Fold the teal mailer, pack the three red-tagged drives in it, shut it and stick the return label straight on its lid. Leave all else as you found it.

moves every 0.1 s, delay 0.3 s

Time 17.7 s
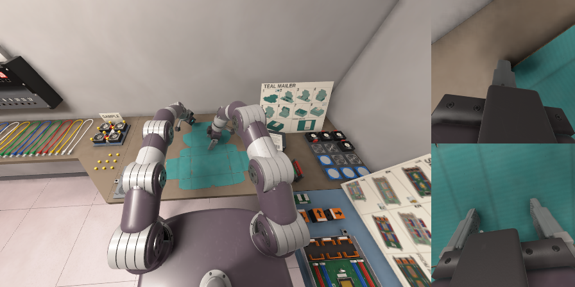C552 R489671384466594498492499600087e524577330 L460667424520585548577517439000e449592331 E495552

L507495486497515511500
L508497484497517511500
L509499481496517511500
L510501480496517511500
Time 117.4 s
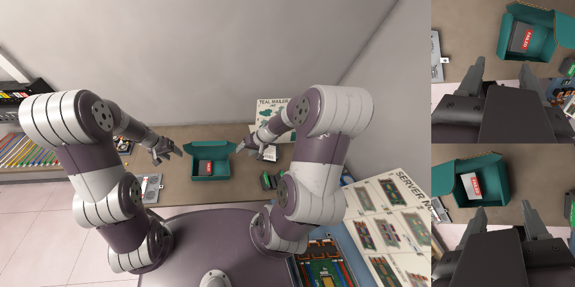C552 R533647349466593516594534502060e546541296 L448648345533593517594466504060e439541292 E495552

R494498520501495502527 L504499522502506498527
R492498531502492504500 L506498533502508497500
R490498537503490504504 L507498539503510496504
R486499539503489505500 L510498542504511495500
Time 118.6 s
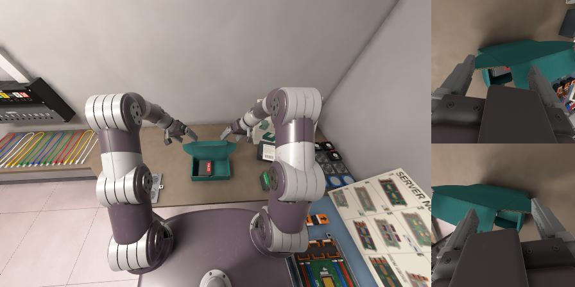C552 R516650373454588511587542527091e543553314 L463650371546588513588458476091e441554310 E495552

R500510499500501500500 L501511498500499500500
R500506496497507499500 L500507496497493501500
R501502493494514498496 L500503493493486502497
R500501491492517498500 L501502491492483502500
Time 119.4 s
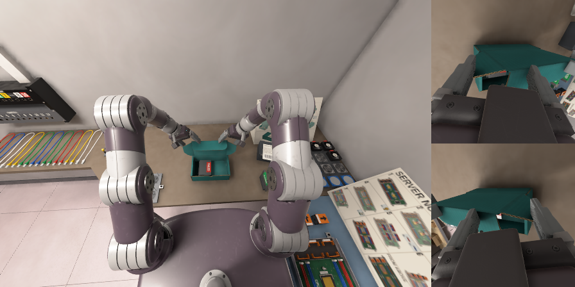C552 R514655371456589512590544506082e541555316 L466655370544589514590456497082e444556313 E495552

R494502491487523504487 L506503491488478496486
R492502493488520507500 L508502493488481493500
R493503494490515508500 L507504494490485492500
R492503494496504506500 L508504493496496494500
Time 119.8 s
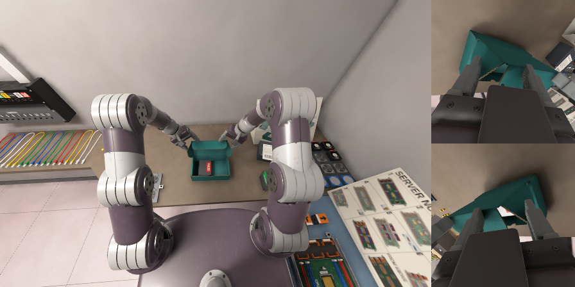C552 R512654368455589513584546473062e540553315 L468654368544588515583453530062e444554311 E495552

R492502490502493503500 L508503490502506497500
R494502485504489504500 L507503484504510497500
R496502481504490505500 L505503481504511496500
R498502480505491505500 L503504479504510495500
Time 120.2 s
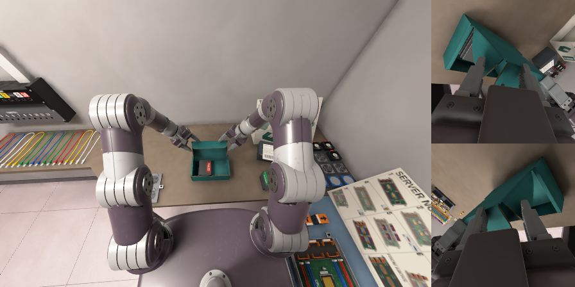C552 R510654366448585512574552458059e541553314 L470654365551585515573448544058e444554311 E495552

R499503480505491505500 L502505480505508495500
R500505481504492504500 L502507480504507496500
R500508482504494503500 L501509481504507497500
R500511483504494503500 L501512482504507498500
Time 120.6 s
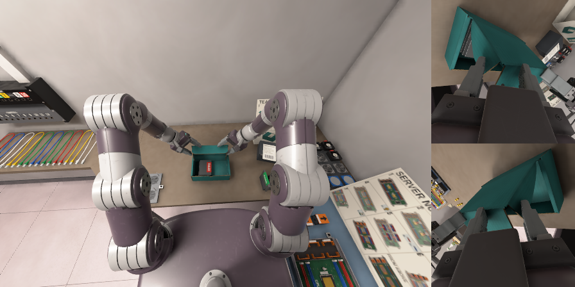C552 R508655359441580511576560473059e542553312 L471655358559580513574440530058e442553309 E495552

R500514484505494502500 L501516482504507499500
R500518486505493501500 L501519484504507500500
R500520487505493500497 L501521486505507501500
R500519488506493499509 L501520488506507502500
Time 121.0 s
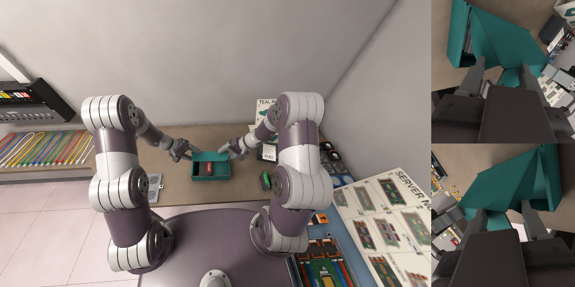C552 R508658352436576510574565484059e544554313 L472659352564576513574435518058e439555311 E495552

R501517488506493498512 L500518488506507503511
R503511491505495492500 L498512490504505509500
R506504495503498486500 L495505494502502514500
R505500498501500489500 L496501497501500511500
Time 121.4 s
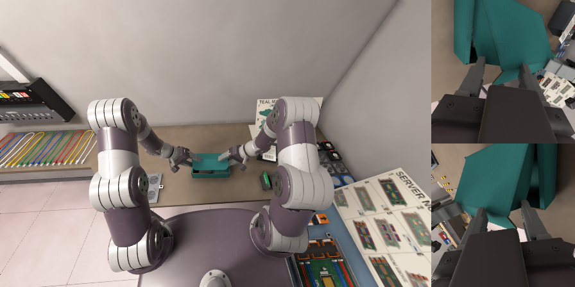C552 R509666346435575510576565498069e545559314 L472667346565575512576435505058e438558313 E495552

hold
L499501499
hold
hold
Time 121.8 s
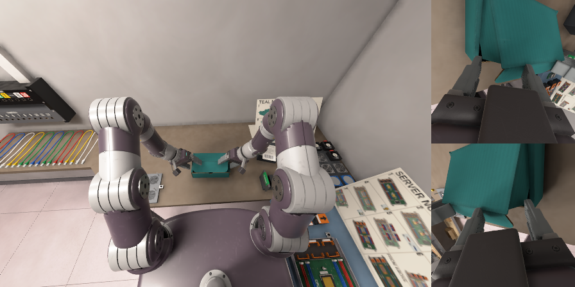C552 R510669345446583511584554502069e542557312 L470669344554583513584446501069e441556312 E495552

hold
R501487503500500501497
R502477510499500502493
R503486526498500503500
R502503540497499503491
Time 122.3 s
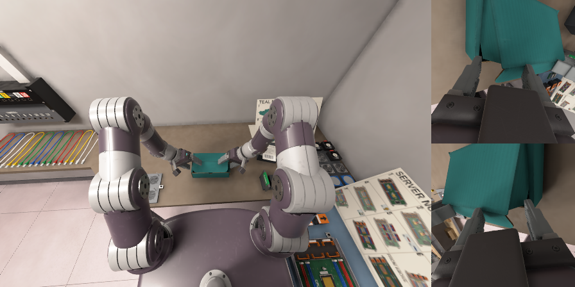C552 R510669345446583510584554502069e542557312 L470669344554583513584445501069e441557311 E495552

R500518539498499503500
R498527528498500503500
R498526515499501503500
R498521505
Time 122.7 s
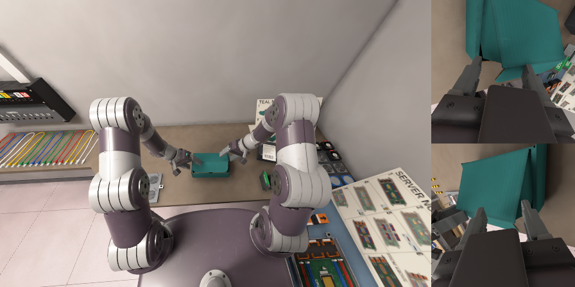C552 R511664356443582508582557501060e544558316 L470669344554583513584445501069e441557312 E495552

R497517500
R497513499500500501500
R498507499
hold
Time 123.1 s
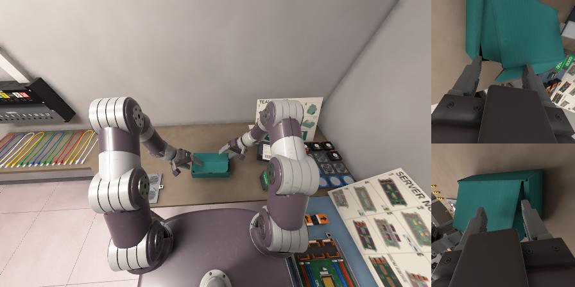C552 R511674363440579506580561500060e545569325 L470669344554583513584445501069e441556311 E495552

R499504499
hold
L499498499
L497487499
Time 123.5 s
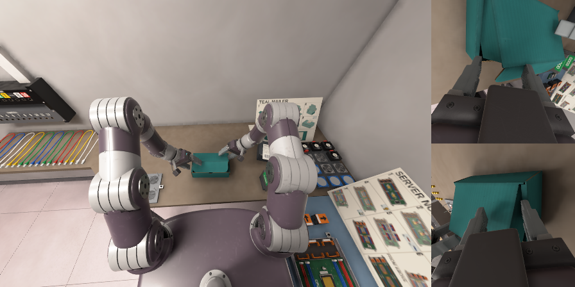C552 R510677364439579506579561500059e544571327 L470669344554583513584445501069e441557312 E495552

L497476499
L506472492500501503500
L519477484499501505460
L532488479499501508500
L539500476499502509460
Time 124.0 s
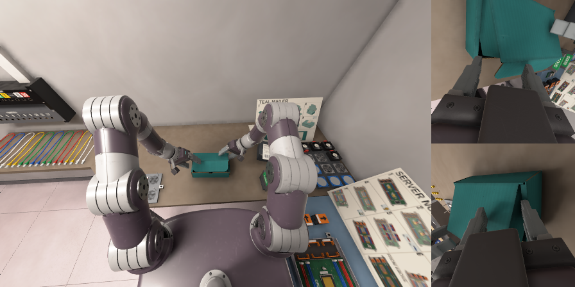C552 R510677364439579505579561499059e544571327 L469664344554583513584446501069e441553308 E495552

L537512479499502509471
L532519485499501508500
L525522492499501505500
Re500503500 L518520496499501503500e519512514
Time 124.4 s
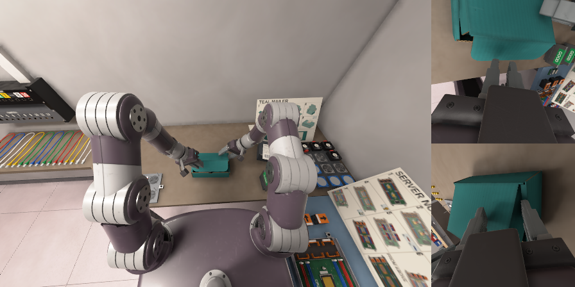C552 R510677364439579506579561499059e544571327 L483659335543589511590456499000e455546299 E495552

L509512498e511508510
Le504503504
hold
hold
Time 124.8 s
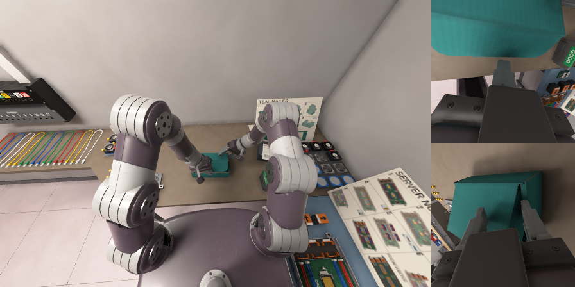C552 R510677364439579506579561499059e544572327 L492668332537592509593463499000e463550302 E495552

hold
R498505499500500496500 L501500502
R498506499500500493500 L503501504
R498506499501500492500 L502503505
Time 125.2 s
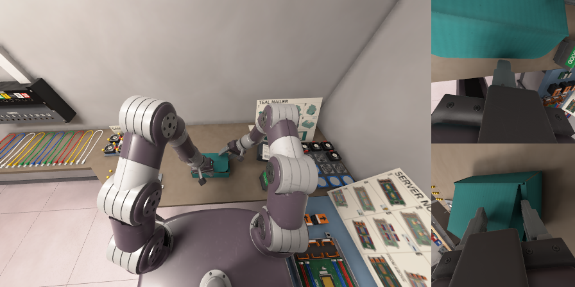C552 R510678364439579506579561499059e544572327 L493669332537592509593463499000e464551303 E495552

R498506499501499494500 L500505507
R499505499501499496500 L500509511
R499505499 L500511515
L500511514
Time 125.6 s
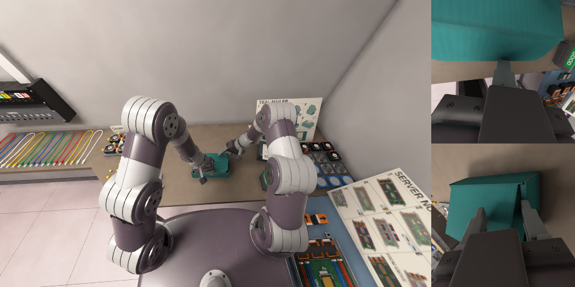C552 R510678364446584506584555499059e542571326 L494670334537592509593463499000e464552304 E495552

L500507513
L500505511
R499505499501500499500 L500504509
R499506498500500494500 L500505504
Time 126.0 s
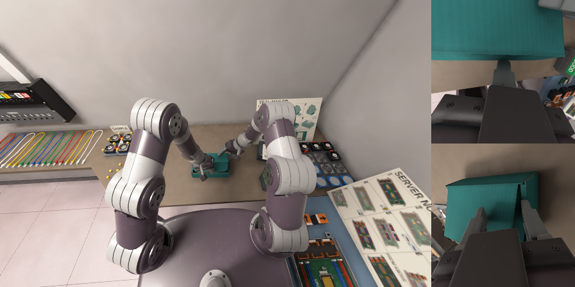C552 R510678364448585506585552499059e541570326 L494674339537592509593463499000e465556309 E495552

R498508498500499489500 L500507500
R498509498500499487500 L500508497
R497509498501499487500 L500507496
R498508498501500488500 L500504495
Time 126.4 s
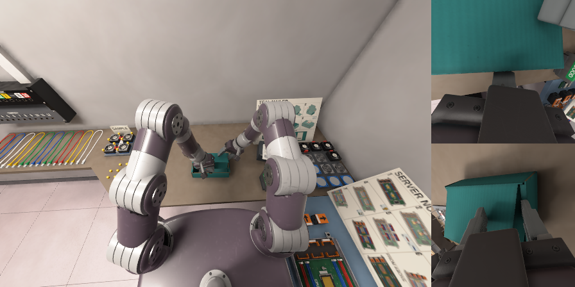C552 R510679364453588506588547498059e538569325 L494677342537592509593463499000e465560312 E495552

R498508498500500488500 L499499494
R498508498500500489500 L500487493
R498508499500500491500 L500476493
R498506499501500495500 L500472498
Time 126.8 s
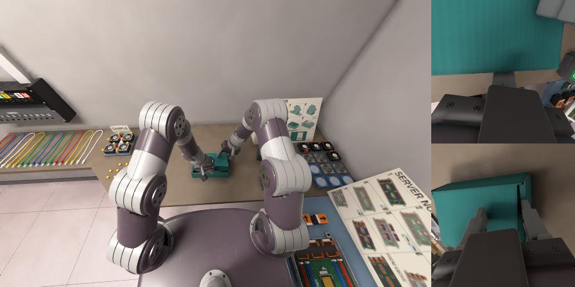C552 R509680364468595506595532499059e533567325 L494680340537592509593463499000e466561313 E495552

L500476502
R499505499 L500486502
R499505499500500500500 L500495501
hold
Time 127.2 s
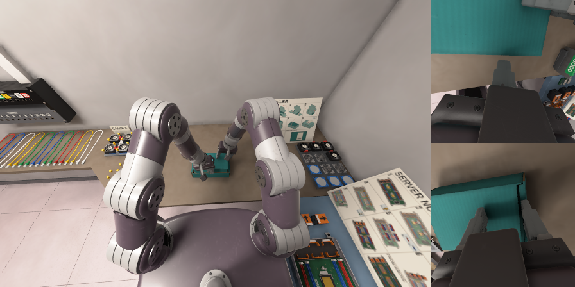C552 R509681364480598505598520499059e528567325 L494672338537592510593463499000e464554307 E495552

hold
L500498509
L499498518
L499505517
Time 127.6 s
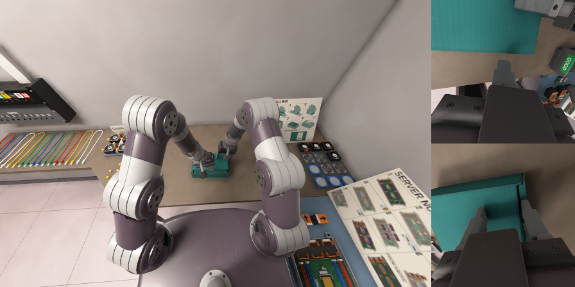C552 R509681364481598505598519499059e528567325 L494668339537592510593463499000e464552306 E495552

L500514511
L500519505
L500521501
L499521499
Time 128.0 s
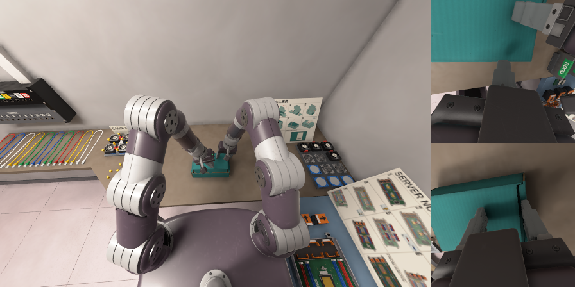C552 R509681364481598505598519499059e528567325 L494669344537593509593463499000e463554308 E495552

R499503499501500500494 L499520499
R499494499 L499518499
R500482498502500501489 L500514499
R507470493504501502500 L500508499
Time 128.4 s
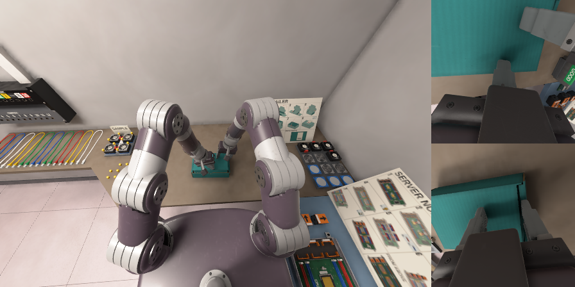C552 R509682364481598505598519499060e528567325 L494678346537592509593463499000e465561314 E495552

R516467487505501501489 L499500498
R525474480505501501500 L497486499501499500500
R531483476505501501500 L491474501502499501500
R533489475505501500500 L476471506502499501500
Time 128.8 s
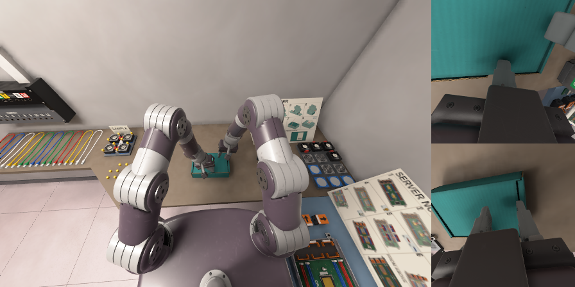C552 R510675362481598509598520499044e529561320 L494684345537592509593463499000e466565315 E495552

R531491476504501500500 L461476510502499501500
R526493479503501500500 L454482512503499501500
R521495482502500500497e512492486 L454489512503499502500e483495497
R513497489e506496494 L460493510e477496499
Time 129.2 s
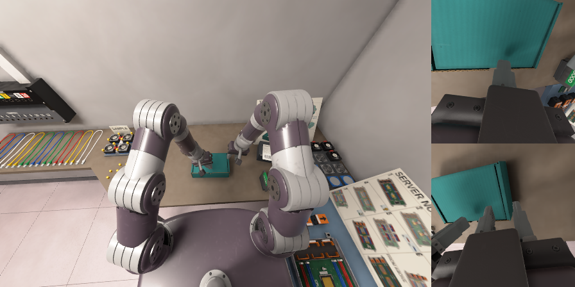C552 R522667354479596517598521499033e537551309 L489675346536592512593464499000e461559312 E495552

R505499495500500499500e502498499 L469495507501500501500e487499500
Re499500501 L482497504501500501500
hold
hold
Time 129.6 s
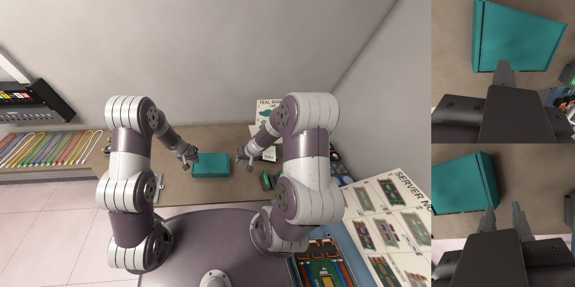C552 R531664347479596520598521499030e542548303 L469669352535593515594465499000e448555311 E495552

hold
R500500499
hold
hold
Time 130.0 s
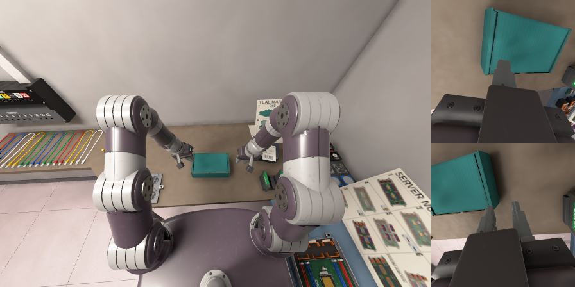C552 R531664347480596520598521499030e542548302 L467669353534593516594466499000e447554310 E495552

hold
R504499499501504499500
R507498498501508498500
R509498499501511497500
R510499500502514497500
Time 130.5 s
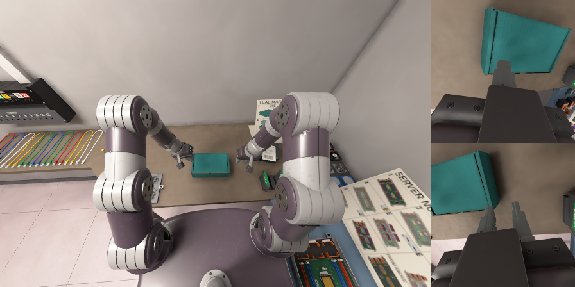C552 R531665347480596520598520499030e542548302 L467669353534593516594466499000e447554310 E495552

R512499501503516496500
R513498501504517496500
R515498502505519495500
R517498502506520495500
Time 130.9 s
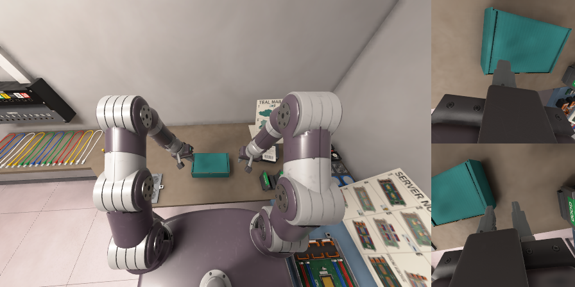C552 R535664347487596524597517484030e542547301 L467669353534593516594466499000e447554310 E495552

R518499501508521496500
R518499501509521496500
R518499500510522497500
R517500499510521498500
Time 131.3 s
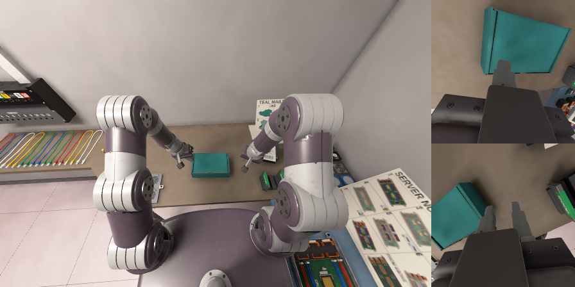C552 R541664348501594533590513459030e541547299 L467669353534593516594466499000e447555310 E495552

R517502500511520500500e501513487 Le500500501
R517503500512518503500e503514488 Le500499501
R520503501514516506500e507512489
R522501501515513508500e510509493 L500499499e500501499
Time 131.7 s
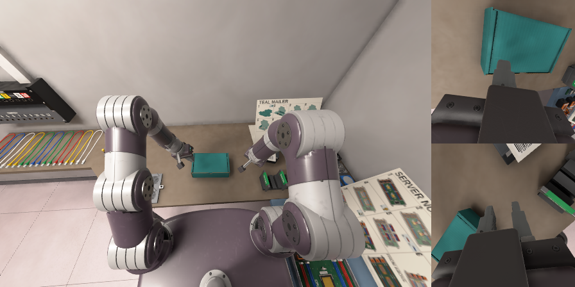C552 R549664349518588544572519433030e540553290 L467669353534593516594466499000e447554310 E495552

R523500500515511511500e514505499
R522498499516509514500e518504502
R519499498517508517500e522505505
R516498498517507519500e527507509
